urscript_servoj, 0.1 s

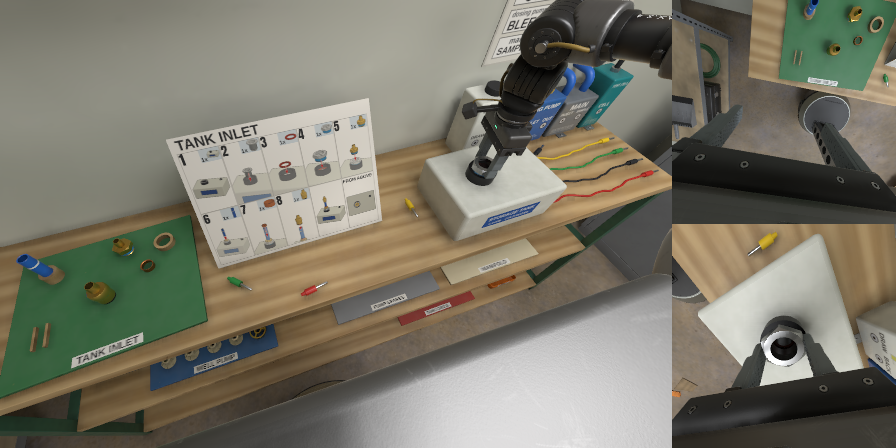R joints 106 59 -119 88 -75 9 42, 507 -508 150, 0 0 -100, 97 -23 0, 52. L joints -1 131 2 113 -72 37 120, 354 535 380, 0 0 -100, 0 -100 0, 110. Torso joints 736. Base. Camera 117 -21 642, 55 -17 -82, -30 -95 0
servoj([1.8527, 1.0221, -2.0810, 1.5317, -1.3103, 0.1572, 0.7278]) # right
rq_move(136) # right
servoj([-0.0220, 2.2832, 0.0345, 1.9702, -1.2515, 0.6487, 2.0989]) # left
rq_move(0) # left
set_torso([0.736])
set_base([0.000, 0.000, 0.0000])

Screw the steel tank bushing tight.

servoj([1.8343, 1.0236, -2.0669, 1.5295, -1.3079, 0.1486, 1.1785]) # right
rq_move(154) # right
servoj([-0.0265, 2.2861, 0.0375, 1.9667, -1.2509, 0.6510, 2.0988]) # left
set_base([0.000, 0.000, 0.0004])
